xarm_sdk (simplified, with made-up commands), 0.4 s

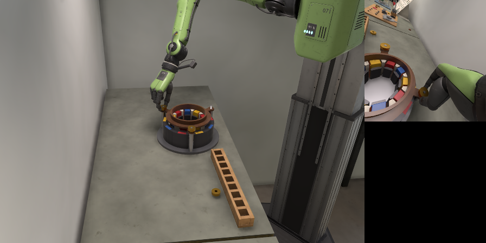R 404 -420 108, 1 0 -100, 99 17 0, 10, tips 13 30 124, 15 65 125, 7 44 67, -10 40 59. Base. Camera 1169 472 725, -60 -62 -50, -72 69 2
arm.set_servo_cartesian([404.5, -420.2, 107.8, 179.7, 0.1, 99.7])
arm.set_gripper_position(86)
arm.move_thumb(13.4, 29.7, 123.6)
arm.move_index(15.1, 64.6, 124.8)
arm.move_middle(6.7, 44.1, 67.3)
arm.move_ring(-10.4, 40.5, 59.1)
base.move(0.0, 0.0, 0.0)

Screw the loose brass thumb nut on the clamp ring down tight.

arm.set_servo_cartesian([404.3, -419.7, 108.8, 179.8, -1.5, 88.4])
arm.set_gripper_position(0)
arm.move_thumb(19.5, 66.5, 106.2)
arm.move_index(23.0, 26.8, 104.8)
arm.move_middle(6.8, 44.1, 62.6)
arm.move_ring(-10.4, 42.2, 55.8)
base.move(0.1, 0.0, 0.0)
